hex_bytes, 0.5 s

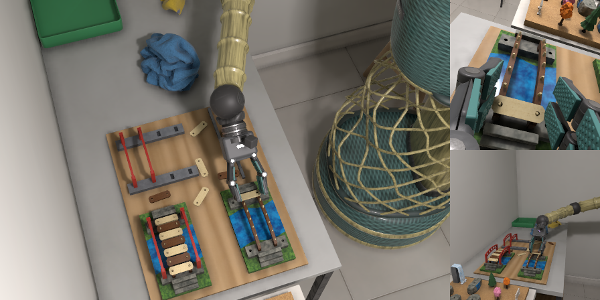R 84 1412 662, 26 53 -81, -95 0 -30, 57. Camera 2299, 1 88 48, 100 -2 0

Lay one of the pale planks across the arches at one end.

7FF8047FA8008008005B5
